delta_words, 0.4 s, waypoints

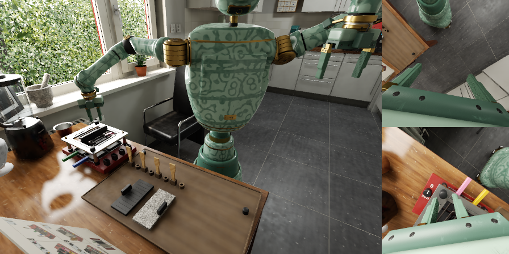R -510 455 901, 0 100 1, 96 0 27, 34. L 444 141 573, 0 100 0, 99 0 11, 110. Base. Camera 595, 0 49 87, 100 0 0

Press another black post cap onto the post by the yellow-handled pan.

R right 105 up 11 near 94 ccw 7 open 3 L right 0 B500500500
